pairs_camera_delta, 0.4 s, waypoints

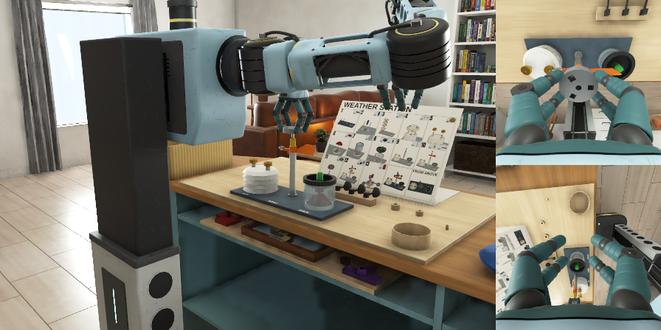R 341 -138 990, 1 97 23, -77 16 -61, 34, tips 19 -25 131, 19 25 131, -19 24 131, -19 -25 131. L 131 -110 1293, 1 97 23, 67 16 -72, 41, tips 19 29 131, 19 -28 131, -19 -28 131, -19 29 131. Base. Camera 1292, -2 -97 -23

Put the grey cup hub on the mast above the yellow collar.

R: position x=+0 y=+0 z=+0 grip=+1 thumb thumb_x=+0 thumb_y=+0 thumb_z=-1 index index_x=+0 index_y=+0 index_z=+0 middle middle_x=+0 middle_y=+0 middle_z=+0 ring ring_x=+0 ring_y=+0 ring_z=+0 | L: position x=+0 y=+12 z=+3 rotation rx=+0.0 ry=+0.0 rz=-0.1 grip=-15 thumb thumb_x=-1 thumb_y=-11 thumb_z=-2 index index_x=+2 index_y=+18 index_z=-5 middle middle_x=+2 middle_y=+18 middle_z=-5 ring ring_x=+2 ring_y=-17 ring_z=-4 | base forward=+0 left=+0 turn_left=+0.0
